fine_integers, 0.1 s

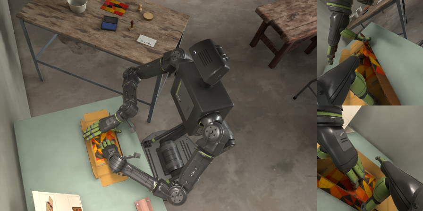R 479 -32 44, 18 3 -98, 98 8 18, 96, tips 15 -38 105, 26 143 97, 4 153 102, -18 145 97, -30 124 85. L 459 76 -3, 2 -1 -100, -4 100 -1, 96, tips 15 36 106, 21 -130 107, 4 -131 108, -13 -131 105, -31 -125 84. Base. Camera 601 602 1371, -29 -47 -83, -94 32 15
47941,-3163,4421,20506,22169,2142,9600,1545,-3754,10525,2638,14314,9681,421,15328,10177,-1757,14506,9749,-3020,12363,8517,45891,7630,-313,-564,31173,-165,9600,1512,3645,10621,2070,-13000,10712,417,-13083,10798,-1273,-13055,10467,-3062,-12492,8353,0,0,0

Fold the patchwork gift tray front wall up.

49902,-3175,3439,21061,22842,824,9600,1503,-3755,10517,2632,14327,9666,423,15333,10146,-1749,14504,9753,-3029,12505,8422,45470,8098,-2005,-47,31403,1063,9600,1367,3554,10706,2062,-12996,10717,1108,-10884,11699,-1265,-13056,10462,-3044,-12511,8358,-8,-4,1
